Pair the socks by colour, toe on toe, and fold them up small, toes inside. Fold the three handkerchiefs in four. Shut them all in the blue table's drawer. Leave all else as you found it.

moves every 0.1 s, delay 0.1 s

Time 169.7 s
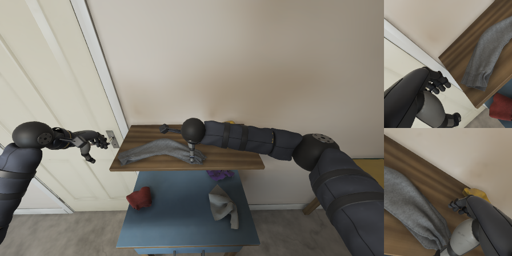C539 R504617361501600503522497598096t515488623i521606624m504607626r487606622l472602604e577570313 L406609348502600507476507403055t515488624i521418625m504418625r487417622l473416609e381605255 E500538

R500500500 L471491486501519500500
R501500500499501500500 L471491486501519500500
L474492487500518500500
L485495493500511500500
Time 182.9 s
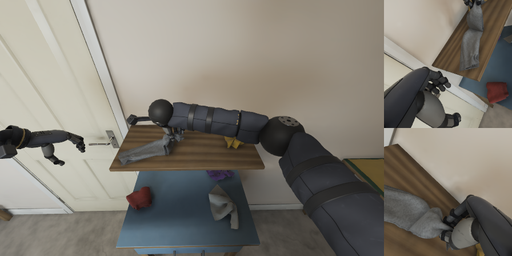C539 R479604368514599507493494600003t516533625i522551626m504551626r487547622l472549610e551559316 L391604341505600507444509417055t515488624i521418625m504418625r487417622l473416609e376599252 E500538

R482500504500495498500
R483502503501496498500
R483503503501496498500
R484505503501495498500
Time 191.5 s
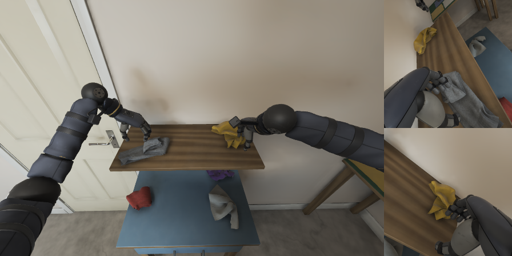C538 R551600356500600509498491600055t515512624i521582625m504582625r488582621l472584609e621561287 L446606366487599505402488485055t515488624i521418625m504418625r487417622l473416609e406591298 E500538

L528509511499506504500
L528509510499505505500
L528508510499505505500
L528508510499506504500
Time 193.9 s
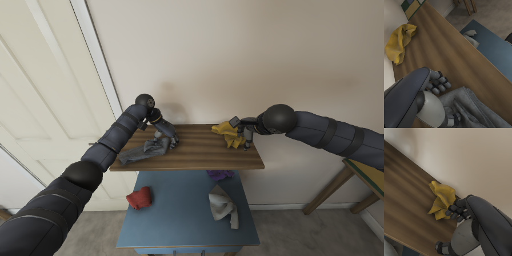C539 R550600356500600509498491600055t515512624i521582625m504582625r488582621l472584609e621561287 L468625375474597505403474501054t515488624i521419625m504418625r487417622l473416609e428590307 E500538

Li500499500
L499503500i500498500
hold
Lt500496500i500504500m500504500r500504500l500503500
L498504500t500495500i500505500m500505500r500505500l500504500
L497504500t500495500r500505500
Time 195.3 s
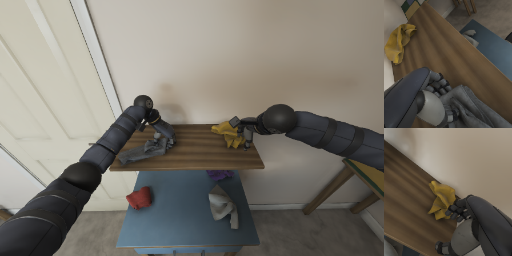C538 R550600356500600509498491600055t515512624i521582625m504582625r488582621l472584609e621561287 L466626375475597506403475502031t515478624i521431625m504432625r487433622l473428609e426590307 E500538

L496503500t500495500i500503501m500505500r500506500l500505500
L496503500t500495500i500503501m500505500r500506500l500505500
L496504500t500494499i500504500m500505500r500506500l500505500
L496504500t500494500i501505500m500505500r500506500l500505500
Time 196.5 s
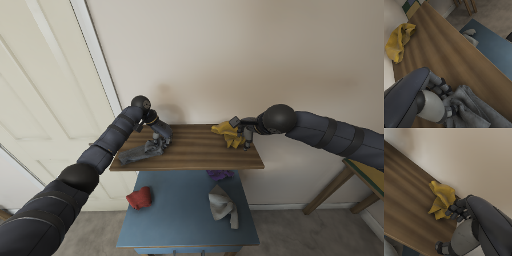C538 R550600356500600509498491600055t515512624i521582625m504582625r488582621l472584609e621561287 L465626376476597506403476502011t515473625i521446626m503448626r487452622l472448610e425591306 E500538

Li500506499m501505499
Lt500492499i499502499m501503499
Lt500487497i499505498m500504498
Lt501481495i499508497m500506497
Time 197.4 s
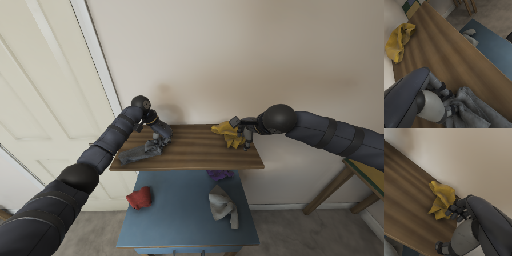C538 R550600356500600509498491600055t515512624i521582625m504582625r488582621l472584609e621561287 L465626376476597506403476502005t515472625i520451625m504451627r487453621l472451610e425591306 E500538

L495490499501497488500
L494487499501497486500
L493486498501496486500t502479494i500508497
L492486497501495486500
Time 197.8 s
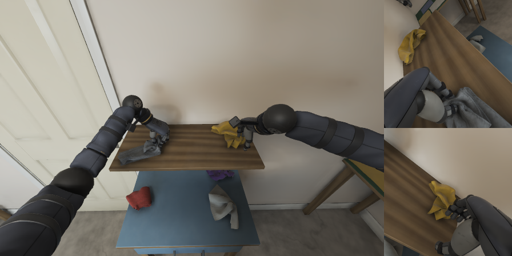C539 R551600356500600509498491600055t515512624i521582625m504582625r488582621l472584609e622561286 L464622375492599507400493497005t515471625i520451625m504451627r487453621l472451610e420594303 E500538

L491487495502495487500
L490487495502495488500
L489488496502495488500
L489488496502494488500
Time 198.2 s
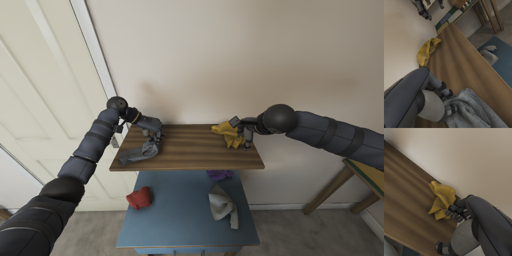C539 R550600356500600509498491600055t515512624i521582625m504582625r488582621l472584609e621561287 L460616373511599510401512490005t515471625i522451625m504451627r487453621l472451610e414598298 E500538

L489489495502494488500
L487492494502495489500
L487495493502495490500
L486496493502494491500
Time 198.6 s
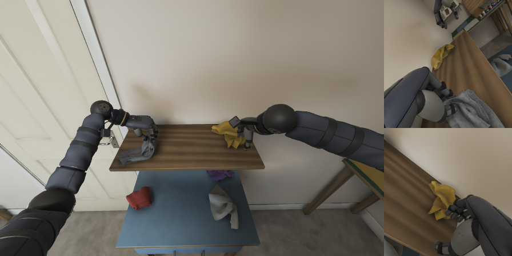C539 R550600356500600509498491600055t515512624i521582625m504582625r488582621l472584609e621561287 L456612371527595515406529482005t515470625i522450625m504450627r487453621l472451610e409604291 E500538

L486496493502494491500
L486496494502495491500
L486496494502495491500
L486496493502494491500
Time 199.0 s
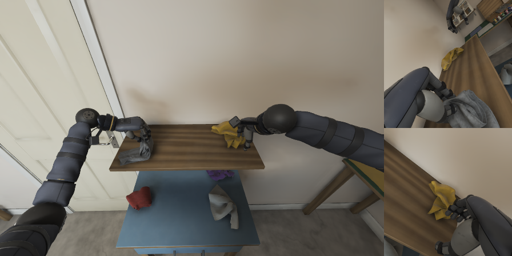C539 R551600356500600509498491600055t515512624i521582625m504582625r488582621l472584609e621561287 L449609368539590521414544475005t514470625i522450625m504450627r487453621l472451610e405609284 E500538

L486497493502494492500
L486500493502495493500
L486503493502495493500
L485504492502495493500
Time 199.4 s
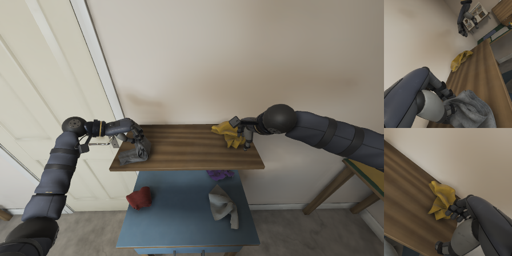C539 R550600356500600509498491600055t515512624i521582625m504582625r488582621l472584609e621561287 L444609366546585527420553470005t514470625i522450625m504450627r487453621l472451610e403613277 E500538

L485504493502496494500
L485504493502496494500
L486505493502495493500
L486505492502495493500
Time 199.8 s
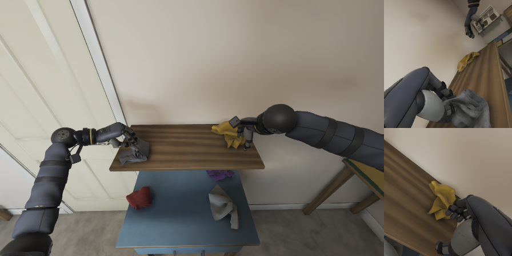C539 R550600356500600509498491600055t515512624i521582625m504582625r488582621l472584609e621561287 L437610363553578534430562466005t514470625i522450625m504450627r487453621l472451610e402618269 E500538

L486505492502496494500
L487507494502496496500
L489510494501496497500
L489511494500497498500
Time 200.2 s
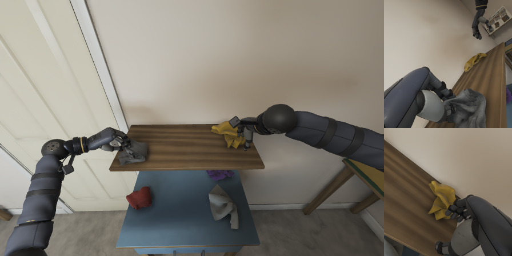C539 R550600356500600509498491600055t515512624i521582625m504582625r488582621l472584609e621561287 L432613360556573539436568464005t514470625i522450625m504450627r487453621l472451610e402621263 E500538

L489511494500497498500
L488510494501497498500
L491509495501497498500
L495505497
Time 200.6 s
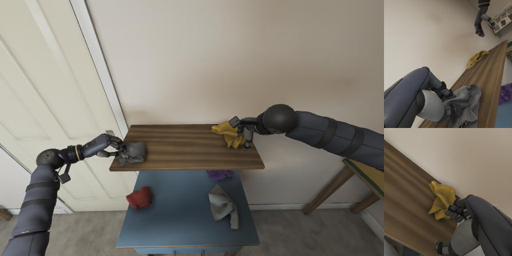C539 R550600356500600509498491600055t515512624i521582625m504582625r488582621l472584609e621561287 L427618358556571543440570462005t513470625i522450625m504450627r487453621l472451610e403624258 E500538

hold
hold
hold
hold
hold
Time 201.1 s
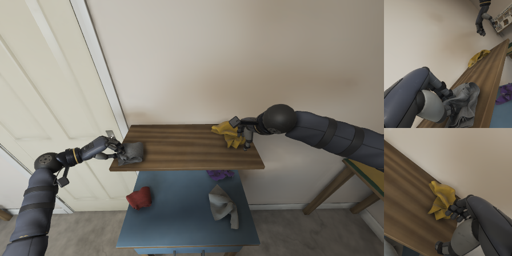C539 R550600356500600509498491600055t515512624i521582625m504582625r488582621l472584609e621561287 L426618357556571543440570461005t513470625i522450625m504450627r487453621l472451610e403624258 E500538

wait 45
L497501499
L495503498
L493504497
L494503497
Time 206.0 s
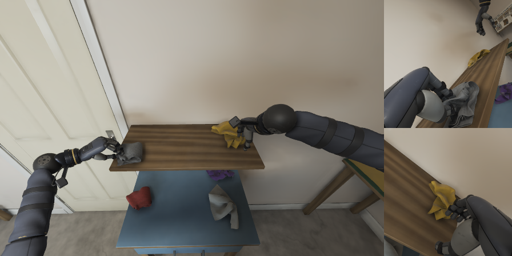C539 R550600356500600509498491600055t515512624i521582625m504582625r488582621l472584609e621561287 L424619356556571543440570461005t513470625i522450625m504450627r487453621l472451610e402624257 E500538

L497501498
L499500499
hold
hold
hold
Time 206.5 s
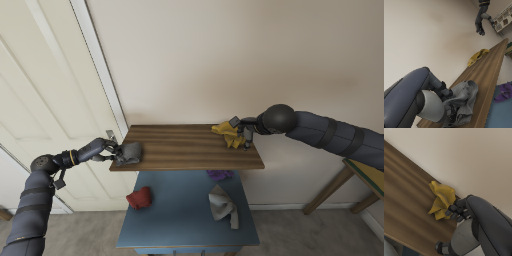C539 R550600356500600509498491600055t515512624i521582625m504582625r488582621l472584609e621561287 L424619356556571543440570461005t513470625i522450625m504450627r487453621l472451610e402624257 E500538

hold
Lt503481495i499508497m501506496r500499500l500499500
L501499500t502490497i499498500m500497498r500491501l500494500
Lt502501499i499486501m500487500r500486501l498484501
L501499500t502507499i499481501m500485499r499480500l500478500
L501499501t501509500i500481498m500483499r501485500l501484499
Li500488498m500490498r501490499
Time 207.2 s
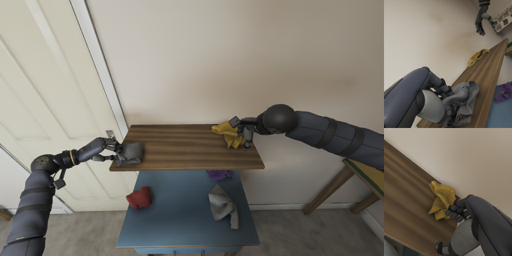C539 R550600356500600509498491600055t515512624i521582625m504582625r488582621l472584609e621561287 L424619356556571543440570461022t515473624i521436627m504436626r487435622l471433610e402624257 E500538

L501499500t500502500i500496499m500496499r501496500l501497499
L501499500l500498500
L501499500
Li500501500
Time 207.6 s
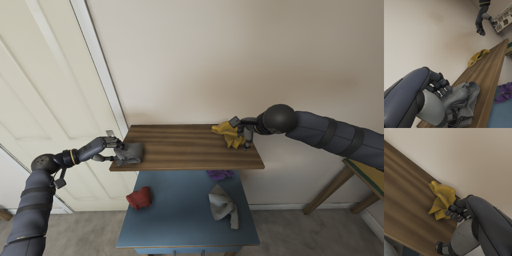C539 R550600356500600509498491600055t515512624i521582625m504582625r488582621l472584609e621561287 L424619357556571543440570461032t515477624i521429625m504430625r488429622l472427609e402623257 E500538

L500499500
hold
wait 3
L496500497
L492499495
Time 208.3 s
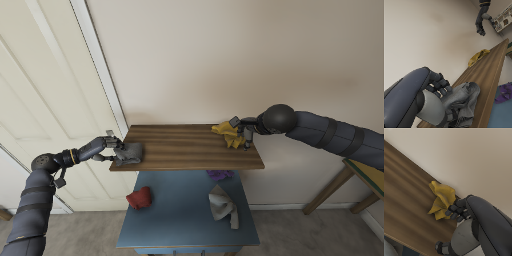C539 R550600356500600509498491600055t515512624i521582625m504582625r488582621l472584609e621561287 L424618356556571543440570461032t515477624i521430625m504430625r488429622l472427609e402623257 E500538

L491499494
L490499494
L490499494
L491500494
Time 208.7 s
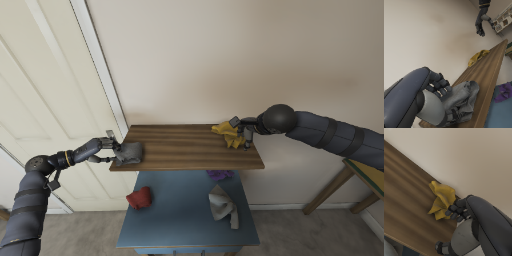C539 R550600356500600509498491600055t515512624i521582625m504582625r488582621l472584609e621561287 L420618354556571543440570461032t515477624i521430625m504430625r488429622l472427609e400623255 E500538

L491500494
L491499494
L491499494
L490499494
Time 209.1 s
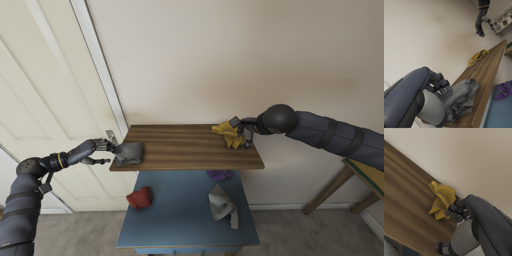C539 R550600356500600509498491600055t515512624i521582625m504582625r488582621l472584609e621561287 L416618351556571543440570461032t515477624i521430625m504430625r488429622l472427609e398622253 E500538

L487496492499500501500
L485493490498500503500
L484492489498500504500
L483492489498500503500
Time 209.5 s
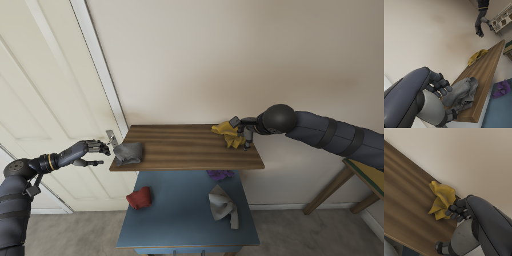C539 R550600356500600509498491600055t515512624i521582625m504582625r488582621l472584609e621561287 L410616348554573542438568460032t515477624i521430625m504430625r488429622l472427609e394620251 E500538

L483492489498500503500
L483492489497500503500
L483491489497500504500
L485492490498500503500
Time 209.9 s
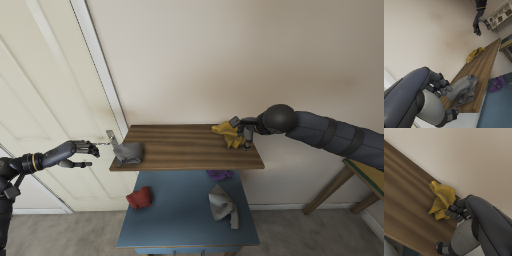C539 R550600356500600509498491600055t515512624i521582625m504582625r488582621l472584609e621561287 L403613343550577539435564458032t515477624i521430625m504430625r488429622l472427609e389616248 E500538

L491495494499500502500
hold
hold
hold
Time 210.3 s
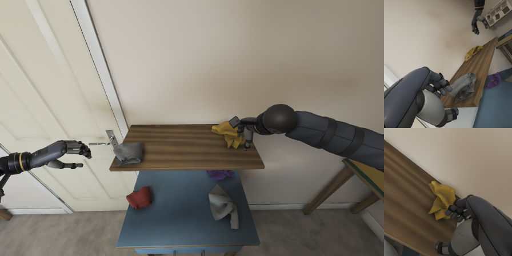C539 R551600356500600509498491600055t515512624i521582625m504582625r488582621l472584609e622561287 L399611340548579538434561457032t515477624i521430625m504430625r488429622l472427609e388615248 E500538

L500500500
hold
Re498510501
Re497522501
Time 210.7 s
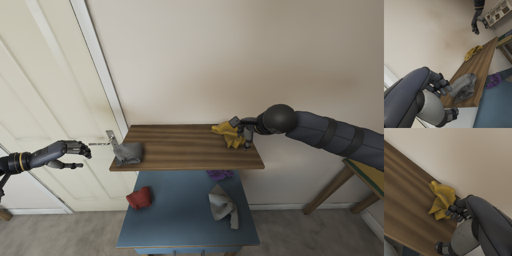C539 R550600356500600509498491600055t515512624i521582625m504582625r488582621l472584609e621563287 L399611340548579538434561457032t515477624i521430625m504430625r488429622l472427609e388615248 E500538

R500500500e495528501
Re492529502
Re492528501
Re491527501
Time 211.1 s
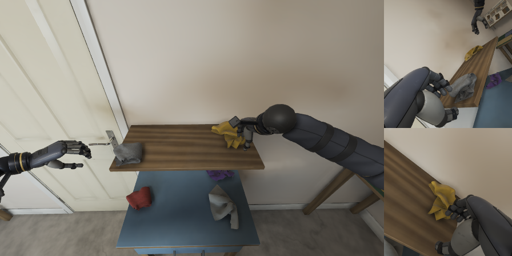C539 R550600356500600509498491600055t515512624i521582625m504582625r488582621l472584609e618575287 L399611340548579538434561457032t515477624i521430625m504430625r488429622l472427609e388615248 E500538

Re488529501
Re486531501
Re483530502
Re482530501
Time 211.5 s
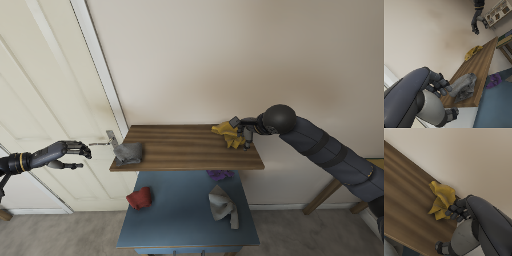C539 R550600356499600509498491600055t515512624i521582625m504582625r488582621l472584609e613588287 L399611340548579538434561457032t515477624i521430625m504430625r488429622l472427609e388615248 E500538

Re479529501
R499500500e477529501
Re474529501
R507500498501499499500t500506500i500495500m500495500r500495500l500496500 L507496496500498500500t500504500i500496500m500496500r500496500l500496500
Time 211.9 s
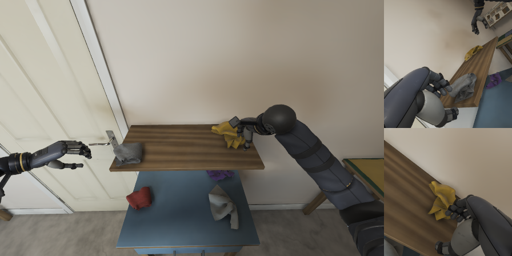C539 R550600356499600509498491600055t515512624i521582625m504582625r488582621l472584609e603601288 L399611340548579538434561457032t515477624i521430625m504430625r488429622l472427609e388615248 E500538

R520500495503496500500e521498482 L521489490499494500500
R530499492505494500500i500495500m500495500r500495500l500496500e538490471 L532483485498492501500
R534500489506494501500t500501500i500499500m500500501r500496500l500496500 L537481482499491501500
R533499490506494501500t500505499i500497500m500499500 L536481483499491501500
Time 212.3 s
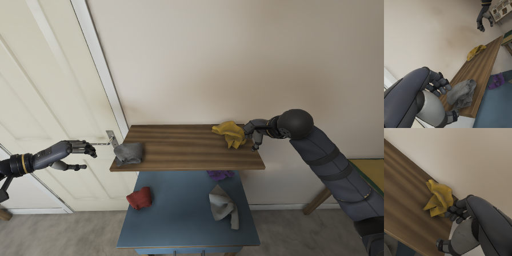C539 R561600354499599515491485598044t515517625i521577625m504577625r488576621l472579609e615599277 L411605335543580542438560449040t515480624i521426625m504426625r488425622l472423609e390619239 E500538

R530500492505494501500t500502500m500498500 L533483485499491501500
R526501495505494501500t500503500 L535489492499491500500
R522502497504494501500t500499500e518494470 L542497503499492499500
R521502498504494501500e514495475 L548501510499494499500
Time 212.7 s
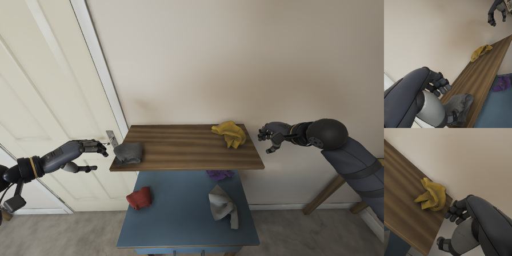C538 R573600352496597522482477596039t515520624i521574625m504575625r488575621l472577609e626596263 L427601332536581545445558440040t515481624i521426625m504426625r488425622l472423609e394622234 E500538

R522502499504495501500t500499500 L550503512500494500500
R521502499504495501500 L550504512500494500500
R520502498504494502500 L549503512500494499500
R520502497504494502500e515479474 L548503511500494499500
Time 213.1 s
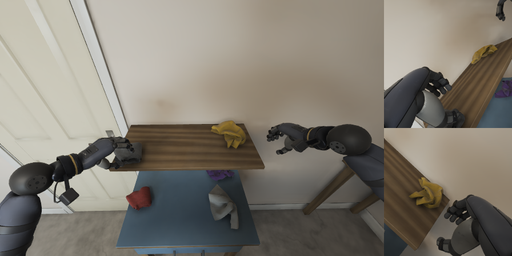C539 R583601351491596528473470592040t515519624i521574625m504575625r488575621l472577609e631592252 L451602338532581548452558434040t515481624i521426625m504426625r488425622l472423609e400626241 E500538

R520502497504495501500e518467474 L549504511500494500500
R520502498504495501500e517463476 L549503512499494500500
R520503498504494502500e516449480 L549503512499494500500
R522502496503496502500e515422482 L541503510500494500500
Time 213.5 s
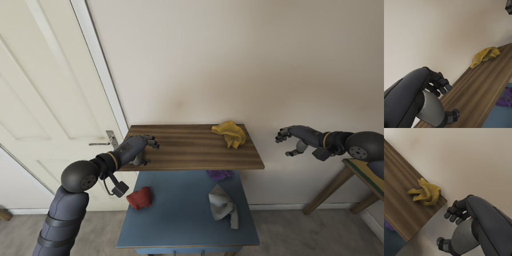C539 R590602350487594532467465588040t515519624i521574625m504575625r488575621l472577609e638575242 L470604343529582550458557430040t515481624i521426625m504426625r488425622l472423609e417633252 E500538

R520501494502499501500e506400493 L526501506
R510499497502500500500e491393512 L515501503500498500500
R498497504503499499500e476402531 L511501503500498500500
R496497509503499499500e475434531 L511501504500498500500
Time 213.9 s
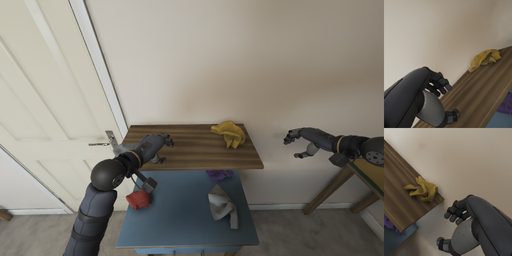C538 R595602350486593535466462586040t515519624i521574625m504575625r488575621l472577609e635532246 L479604346526582551461557428040t515481624i521426625m504426625r488425622l472423609e427635256 E500538

R503499507503499500500e482465519 L512502505e505499505
R507500500501497501500e488479511 L515501504500498500500e500498506
R510501495500496502500e489481509 L523501504500497500500e503497511
R514502494502495502500e489485510 L536502506500496500500e510495519
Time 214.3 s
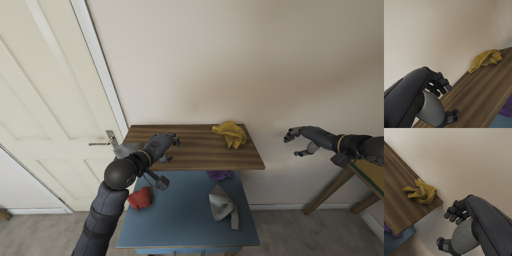C539 R597602350484592536463460584040t515519624i521574625m504575625r488575621l472577609e629520252 L486605347525582552463557427040t515481624i521426625m504426625r488425622l472423609e429634259 E500538

R513501497503495501500e493491508 L542504511500495500500e512493525
R507501500 L539507514500496500500e510491525
L536509515500498499500e507490524
L534509514500498499500e507489523
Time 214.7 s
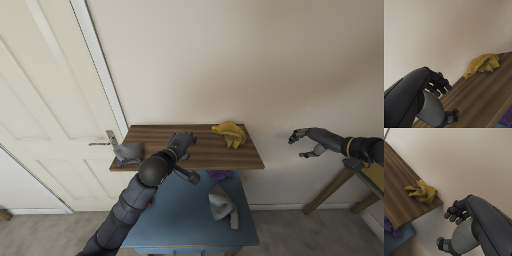C539 R601603350481591538460458581040t515519624i521574625m504575625r488575621l472577609e627517254 L503607353522582553468557425040t515481624i521426625m504426625r488425622l472423609e434631270 E500538

L533509513500498500500e509488524
L534508512500498500500e511486524
L534509513500498500500e512485524
L534509514500498500500e519488519
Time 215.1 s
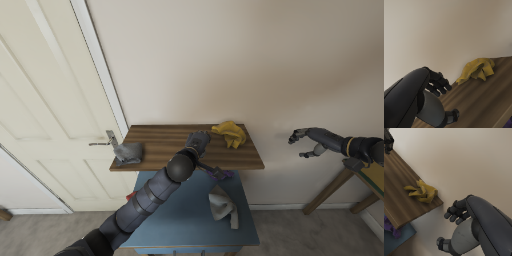C539 R601603350481591538460458581040t515519624i521574625m504575625r488575621l472577609e627517254 L520612360519582554471557423040t515481624i521426625m504426625r488425622l472423609e439625281 E500538

L534509514500498499500e527494512
L534509514500498499500e532495507
L530508513500498500500e527493507
L523507511e515489511
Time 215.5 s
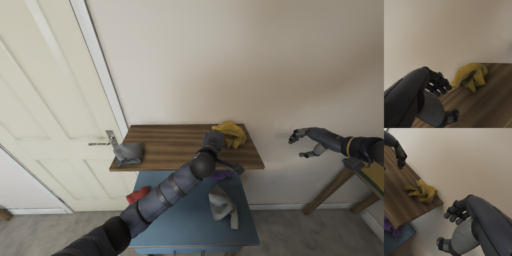C539 R601603350481591538460458581040t515519624i521574625m504575625r488575621l472577609e627517254 L532616365518582554473557422040t515481624i521426625m504426625r488425622l472423609e451621285 E500538

L516508510e505488514
L514507511e503487515
L513507511e504486514
L514507511e505485514
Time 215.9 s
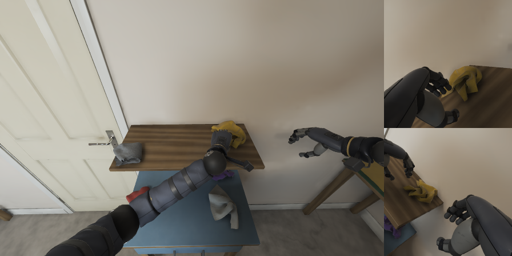C539 R601602350481591538460458581040t515519624i521574625m504575625r488575621l472577609e627517254 L539619370518582554473557422040t515481624i521426625m504426625r488425622l472423609e454615291 E500538

L512505508e504487511
L506502503
L501500500
hold
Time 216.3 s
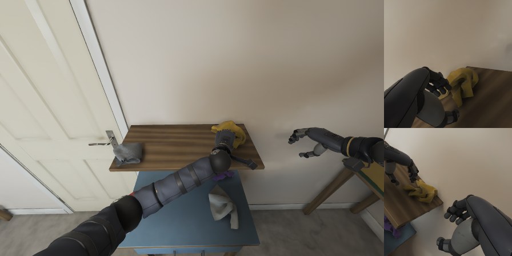C539 R601603350481591538460458581040t515519624i521574625m504575625r488575621l472577609e627517254 L542620372518582554473557422040t515481624i521426625m504426625r488425622l472423609e454612294 E500538

L499500500
hold
hold
L501501501
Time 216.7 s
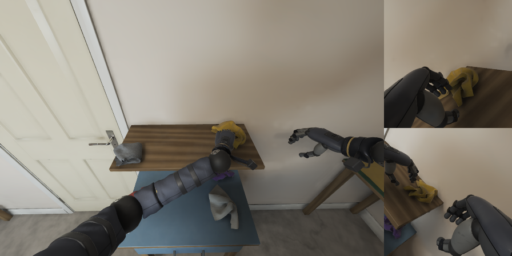C539 R601603350481591538460458581040t515519624i521574625m504575625r488575621l472577609e627517254 L542621372518582554473557422040t515481624i521426625m504426625r488425622l472423609e455612294 E500538

L502504503e499495505
L502505504e498492507
L501505505e499493506
L502505504e500494505
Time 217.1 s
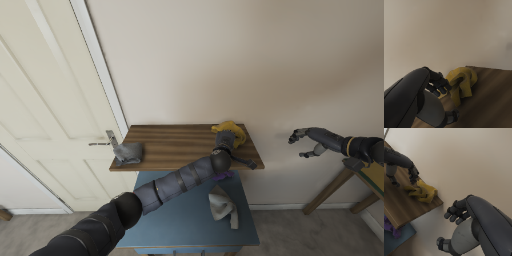C539 R601602350481591538460458581040t515519624i521574625m504575625r488575621l472577609e627517254 L543622374518582554473557422040t515481624i521426625m504426625r488425622l472423609e454610296 E500538

L503505504e500494505
L503503505e501493505
L502500506e501492506
L502500506e501491506
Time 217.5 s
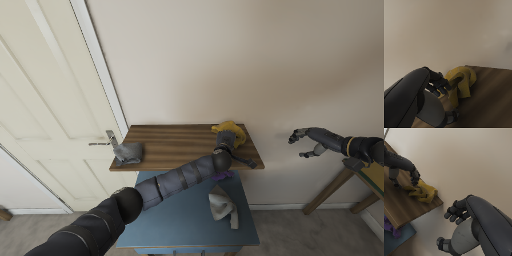C539 R601602350481591538460458581040t515519624i521574625m504575625r488575621l472577609e627517254 L544624376518582554473557422040t515480624i521426625m504426625r488425622l472423609e455607299 E500538

L502500506e501491506
L502500506e502491506
L502500506e502491506
L502500507e502491506
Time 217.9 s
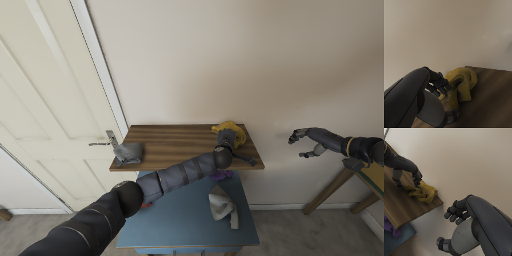C539 R601603350481591538460458581040t515519624i521574625m504575625r488575621l472577609e627517254 L545624379518582554473557422040t515480624i521426625m504426625r488425622l472423609e456603301 E500538

L503500506e502492505
L501500504e502495503
hold
hold
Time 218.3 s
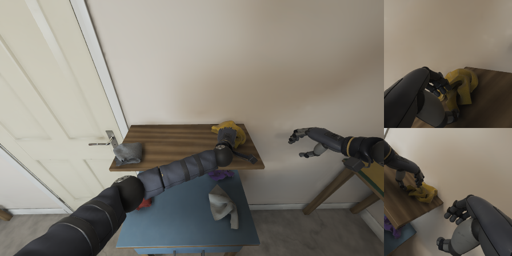C539 R601603350481591538460458581040t515519624i521574625m504575625r488575621l472577609e627517254 L546624381518582554473557422040t515480624i521426625m504426625r488425622l472423609e456601303 E500538

hold
L500501500496500501500t500497500i500502500m500503500r500504500l500504500e500491506
L500502500492500503500t500495500i500504500m500504500r500505500l500505500e501481511
L500502501490500504500i500504500m500504500r500505500l500505500e503477512
L501502501489500504500t500497500i500504500m500504500r500506500l500505500e504477510
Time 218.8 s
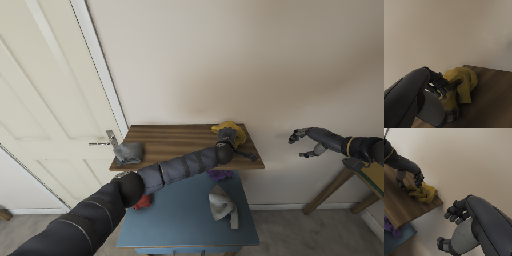C539 R601602350481591538460458581040t515519624i521574625m504575625r488575621l472577609e627517254 L546624381516587547472550418033t515477624i521428625m504429625r488429622l472427609e457594306 E500538

L500502500489500504500t500497500i500504500m500504500r500506500l500505500e505476510
L500502499490500504500i500504500m500504500r500506500l500505500e504477508
L500502499490500503500t500498500i500504500m500504500r500506500l500505500e506478507
L500501499490500503500t500498500i500504500m500504500r500506500l501505500e506481505
